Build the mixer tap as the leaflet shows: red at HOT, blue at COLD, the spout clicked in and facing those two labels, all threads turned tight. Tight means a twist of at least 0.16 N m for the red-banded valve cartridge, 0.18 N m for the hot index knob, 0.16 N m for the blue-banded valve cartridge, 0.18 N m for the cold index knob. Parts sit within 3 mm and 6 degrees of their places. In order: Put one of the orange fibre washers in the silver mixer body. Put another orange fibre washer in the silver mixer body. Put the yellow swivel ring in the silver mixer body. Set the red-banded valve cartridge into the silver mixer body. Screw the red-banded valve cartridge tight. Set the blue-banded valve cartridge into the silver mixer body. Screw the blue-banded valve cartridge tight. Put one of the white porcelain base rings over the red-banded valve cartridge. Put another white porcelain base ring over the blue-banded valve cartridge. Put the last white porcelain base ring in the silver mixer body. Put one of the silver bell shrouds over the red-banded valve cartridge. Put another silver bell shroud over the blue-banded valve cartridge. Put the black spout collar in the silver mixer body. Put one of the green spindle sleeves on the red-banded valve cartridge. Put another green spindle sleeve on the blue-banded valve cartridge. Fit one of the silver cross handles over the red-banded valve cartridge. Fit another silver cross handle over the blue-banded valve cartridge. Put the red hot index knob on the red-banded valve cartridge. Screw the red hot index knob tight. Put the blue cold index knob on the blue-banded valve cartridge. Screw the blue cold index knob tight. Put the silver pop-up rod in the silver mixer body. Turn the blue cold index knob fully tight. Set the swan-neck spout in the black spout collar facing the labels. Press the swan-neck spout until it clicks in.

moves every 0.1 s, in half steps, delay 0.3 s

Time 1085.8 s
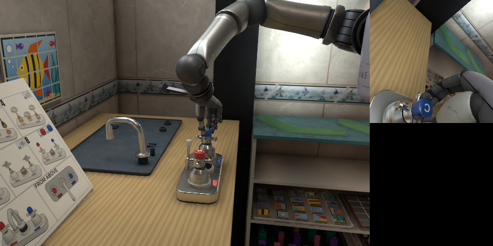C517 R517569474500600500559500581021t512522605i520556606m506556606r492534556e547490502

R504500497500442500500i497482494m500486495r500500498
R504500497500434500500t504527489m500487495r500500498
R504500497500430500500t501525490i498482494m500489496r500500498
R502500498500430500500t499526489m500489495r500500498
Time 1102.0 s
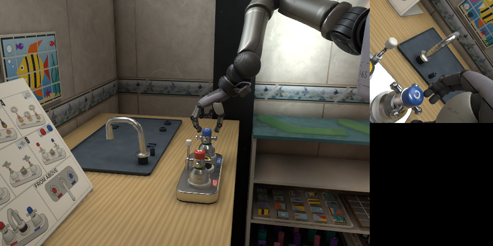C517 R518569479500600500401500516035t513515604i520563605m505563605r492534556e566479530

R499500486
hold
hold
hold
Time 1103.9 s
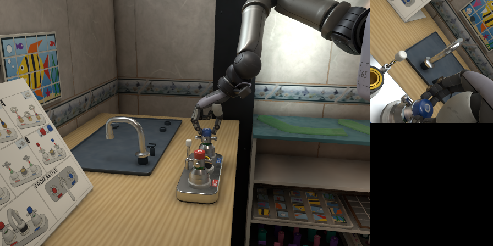C517 R517569474500600500401500516022t513522604i520556605m505557605r492534556e562478525

R507498495500624500500t505535482i497482492m499481491
R507498493502634500500t504530486i498483493m499484492r500500497
R507498493502636500500t504532484i497481492m500481491
R505498495502626500500t505535481i496479491m500479490r500500498e463530442
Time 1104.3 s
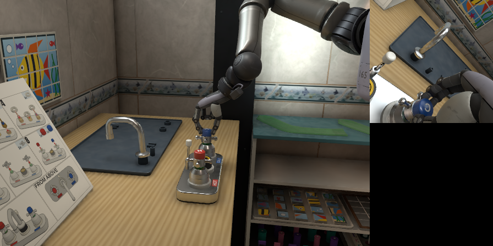C517 R517569474500600500412500548018t513525604i520555605m505555605r492534555e559478521

R504500497500606500500t505537479i496478491m498478489r500500498
R504502497500590500500t505535482i497478492m499479490r500500498
R504502499500578500500t504532483i496480492m502481491r500500498
R500502498500574500500t503529486i493484494m498483492r500500498
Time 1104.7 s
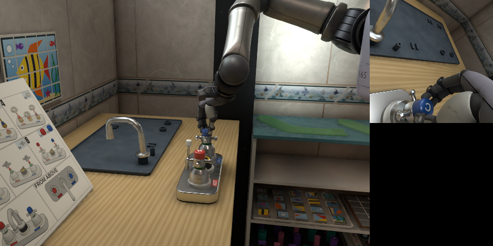C517 R517569474500600500465500594017t513526604i519555605m502554605r492534552e551481508

R502502498500572500500t504524490i497486495m496485494r500501498
R504502497498572500500t506521492i498487496m496487495r500501498
R504502497498572500500t507519493i498488496m497488495
R504502497498574500500t506518494i498489496m499488495r500501499
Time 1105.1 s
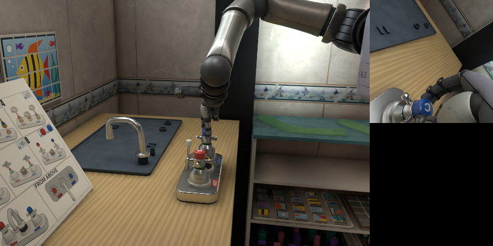C517 R517569474500600501508499600018t510525604i520554605m508555605r492534549e548486504

R504502497500574500500t506521493i497487496m500487495
R504500497500574500500t507525490i497486495m500486494r500501499
R502500498500572500500t508528488i497484494m500486493
R502500500498574500500
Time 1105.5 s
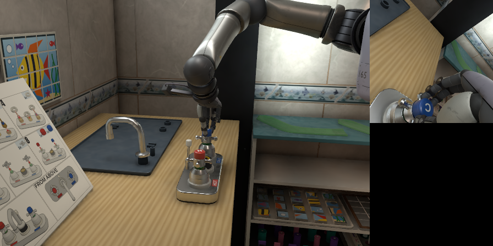C517 R517569474500600500546499589018t511524604i521554605m505554605r492535547e547489502

R502500500498574502500t511528488i496484494m499485493
R502500500498574502500
R502500498500574502500t514527489
R502500498500564500500t508514496i498493498m499492497
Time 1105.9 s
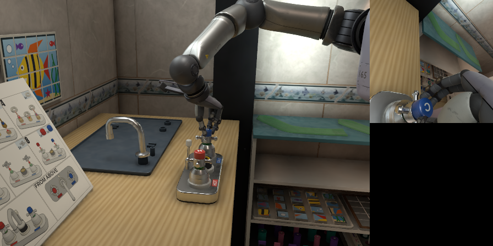C517 R517569474501600500576499565016t507525603i522553605m506554605r492536547e546492502

R503496495500548500500t500501500i501500500m500499500
R503496495498528500500t500499500i501502500m500501500
Rt501498500i501503500m500503500
R500498500498506502500t501497500i500504500m500504500
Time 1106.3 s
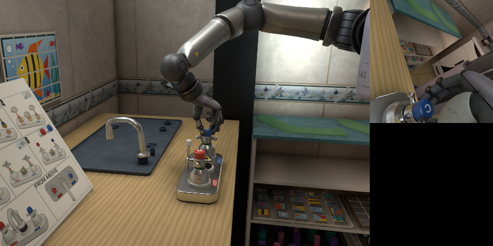C517 R517569474501600501595499532017t505524603i521553605m507555605r492536547e547494504

R500498502500504502500t503492500i500508500m500508500r500499502
Rt504493501i499507500m499506500r500499504
Rt505496501i498504500r500500505
Rr500499505
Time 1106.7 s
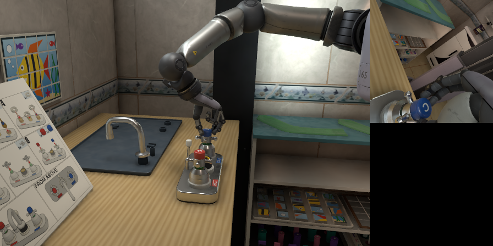C517 R517569474500600500597500524024t506521603i522557605m507558605r492536547e547494506

Rt503500500r500499504
Rr500499503
hold
R502498498500494500500r500500501
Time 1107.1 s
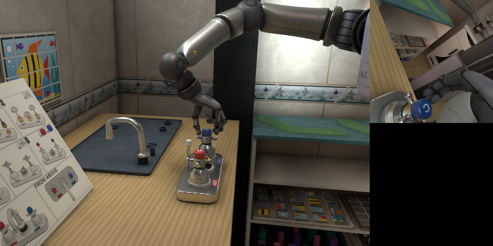C517 R517569474500600500597500523035t511516604i520563605m506563605r492534553e547494506

R500498498500460500500t501507499i499497499m499497499
R500498498500420500500t500502500i500498500m500498500
R502496498500388500500t501509499i500495500m500495499r500500499
R504496497500378500500t500501501i500499501m500498501r500500501
R502498498502408500500t500502500i500496500m500496500r500500501
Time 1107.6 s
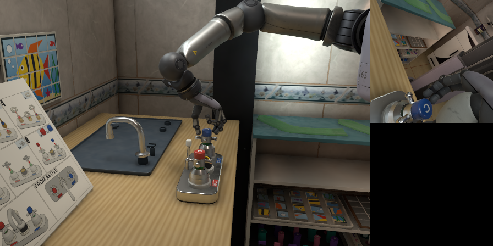C517 R517569474500600500596500527033t513517604i520562605m506562605r492534555e547494506

R502498500502446500500t499497501i500495500m500496501
Ri500495500m500495500
R502498500i500499500m500495500
R502500498500500500500t501518495i499492498m499492497r500500499
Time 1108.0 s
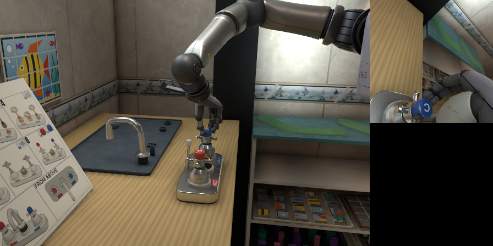C517 R517569474500600500564500576025t513521604i520559605m505559605r492534555e547491502

R502500498500504500500t504536484i498483493m499485492r500500497
R502502498500522500500t507545473i497477489m499479487
R502502498500542500500t507542475
R502502498500558500500t507542474i497476489m500478488r500500498
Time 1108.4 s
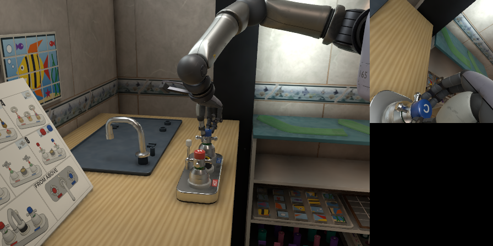C517 R517569474500600500557500582021t512521605i520555605m505554605r492534556e547490502

R502502498500566500500t509541475m500479489r500500498
R503502495500570500500t511539478i499479491m501480490r500500498
R503500495500572502500t512535483i497483494m500483492r500500498
R503500495498572502500t513529487i497486495m501486493r500500498
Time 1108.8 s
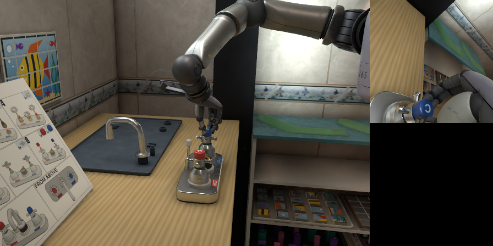C517 R517569474500600501570499572017t508524604i518554605m504554604r492534553e546491502

R504500497498572502500t514524491i497488496m503489495r500500498
R503500495498572500500t516520494i497490497m501490496r500501498
R503500495500568500500t512514496i498493498m499492497
R503498495500554500500t504505499i499498499m499497499r500500501
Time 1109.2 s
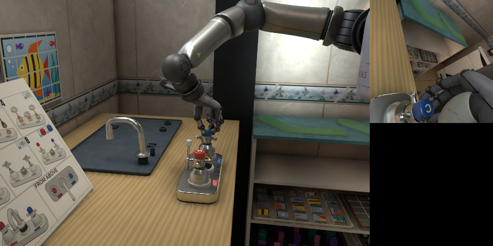C517 R517569474500600501591500541015t503526603i521552605m504554605r492534550e547494504

R501496496500538500500t500500499i500501500m500501500
Rt500498500i500501500m500503501
Rt501496500i500502499m500504500
R502496498500504500500t501496500i500503499m500505500
